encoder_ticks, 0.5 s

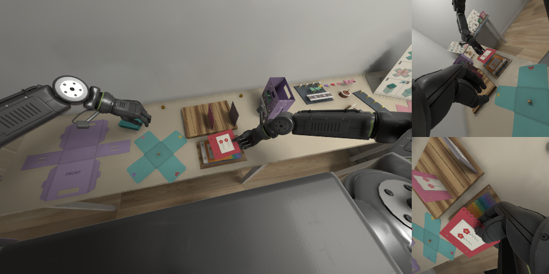R joints 77 78 -114 122 95 -29 109, 367 -188 899, -2 95 -31, 27 -29 -92, 0, tips 14 39 101, 18 48 103, 4 47 102, -10 55 102, -24 56 92. L joints 79 60 -87 107 119 -57 -68, 455 154 1004, 10 -14 -99, 17 98 -12, 12, tips 13 -27 105, 19 -52 106, 5 -52 105, -9 -34 56, -18 -33 50. Torso joints 766. Base. Head -12 60. Camera 118 -14 1419, 49 -10 -87, -20 -98 0
2919,2935,746,3438,3131,1713,3284,0,14,39,101,18,48,103,4,47,102,-10,55,102,-24,56,92,2947,2735,1062,3265,3406,1403,1280,12,13,-27,105,19,-52,106,5,-52,105,-9,-34,56,-18,-33,50,766,0,0,2048,1914,2731

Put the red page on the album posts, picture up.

2888,2891,729,3394,3062,1725,3439,0,14,52,94,17,41,100,4,43,100,-10,55,102,-24,56,92,2947,2736,1062,3266,3406,1403,1280,12,12,-26,105,19,-52,106,5,-51,106,-9,-34,55,-18,-32,50,766,0,0,2048,1914,2731
